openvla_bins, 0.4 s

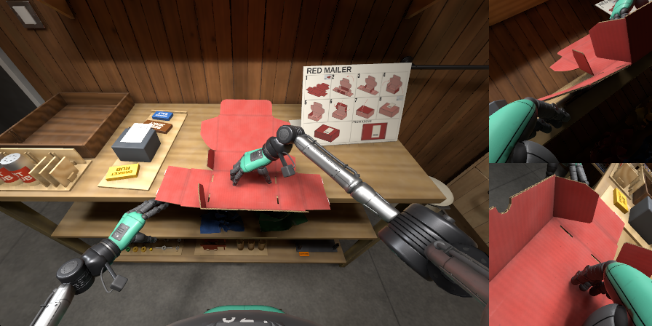R 25 63 658, 3 63 77, -100 3 2, 96, tips 15 -12 123, 21 105 124, 4 107 125, -12 107 122, -28 104 102. L -275 190 623, 34 14 93, -27 96 -5, 96, tips 15 12 123, 21 -106 124, 4 -106 126, -13 -107 122, -27 -101 104. Base. Head 0 45. Camera 1403, 0 -68 -73

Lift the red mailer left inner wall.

128 128 128 128 128 128 255 128 128 128 128 128 128 128 128 128 128 128 128 128 128 128 133 96 100 129 138 147 255 128 128 128 128 128 128 128 128 128 128 128 128 128 128 128 128 128 128 128 128
